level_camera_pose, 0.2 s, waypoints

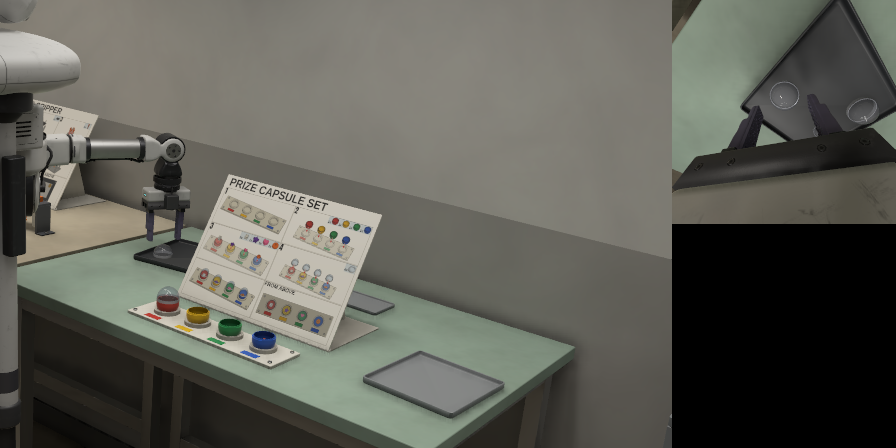R -366 692 2303, -1 100 -1, 85 1 52, 63. Base. Camera 1610, 3 26 97, 100 -10 0
R409673826499600499585501552063 B500500500

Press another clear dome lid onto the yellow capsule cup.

R409673826499600499586501552063
